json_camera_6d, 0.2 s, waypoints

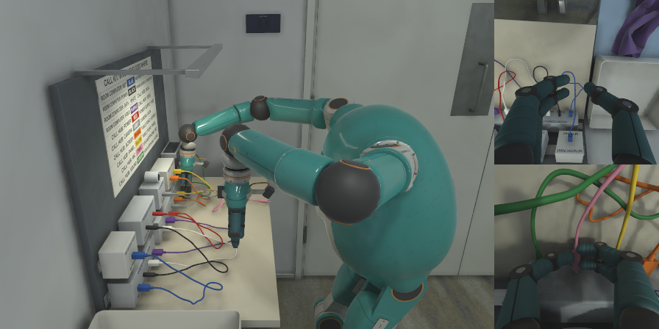R -239 101 1492, -8 93 37, 6 37 -93, 3, tips 0 -11 130, 12 8 131, -12 9 131. L -26 167 874, -3 93 37, -1 37 -93, 21, tips 0 20 145, 12 -18 146, -12 -18 147. Base. Camera 682, -1 -93 -38
{"right": {"position": [-0.239, 0.101, 1.492], "rotation": [0.995, 0.050, 0.088, 0.063, 0.374, -0.925], "gripper": 0.003, "thumb": [0.000, -0.011, 0.130], "index": [0.012, 0.008, 0.131], "middle": [-0.012, 0.009, 0.131]}, "left": {"position": [-0.026, 0.167, 0.874], "rotation": [1.000, 0.030, -0.001, -0.012, 0.374, -0.927], "gripper": 0.021, "thumb": [0.000, 0.020, 0.145], "index": [0.012, -0.018, 0.146], "middle": [-0.012, -0.018, 0.147]}, "base": [0.000, 0.000, 0.000]}

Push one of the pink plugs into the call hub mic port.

{"right": {"position": [-0.252, 0.100, 1.492], "rotation": [0.994, 0.060, 0.089, 0.061, 0.373, -0.926], "gripper": 0.000, "thumb": [0.000, 0.010, 0.113], "index": [0.012, -0.009, 0.119], "middle": [-0.012, -0.010, 0.118]}, "left": {"position": [-0.028, 0.168, 0.874], "rotation": [1.000, 0.028, -0.002, -0.012, 0.374, -0.927], "gripper": 0.021, "thumb": [0.000, 0.019, 0.146], "index": [0.012, -0.018, 0.146], "middle": [-0.012, -0.018, 0.146]}, "base": [0.000, 0.000, 0.000]}
